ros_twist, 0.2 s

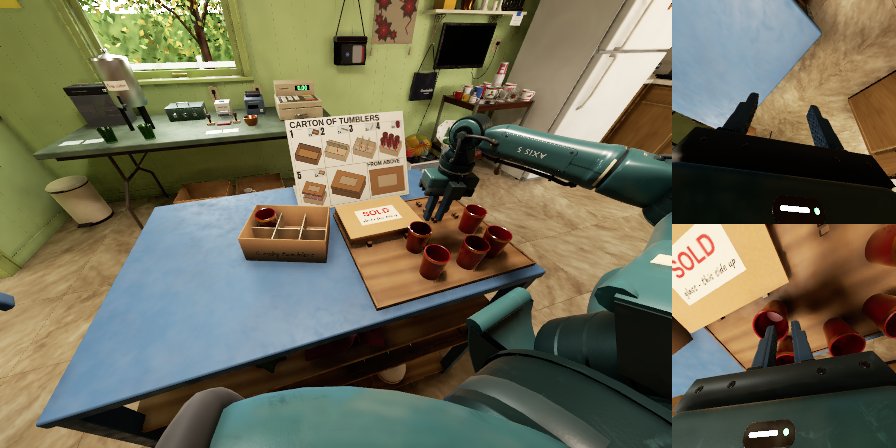R 395 -466 120, 4 6 -100, -40 -92 -7, 21. L 445 328 198, 27 0 -96, -24 97 -7, 68. Base. Head -27 40. Camera 105 -39 474, 68 -35 -65, -45 -89 0

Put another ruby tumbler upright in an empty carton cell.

right_twist: {linear: {x: -0.004, y: -0.001, z: -0.027}, angular: {x: 0.00, y: 0.00, z: 0.00}}
right_gripper: {position: 0.021}
left_twist: {linear: {x: 0.000, y: 0.000, z: 0.000}, angular: {x: 0.00, y: 0.00, z: 0.00}}
left_gripper: {position: 0.068}
cmd_vel: {linear: {x: 0.000, y: 0.000}, angular: {z: 0.00}}
head: {pan: 0.00, tilt: 0.00}
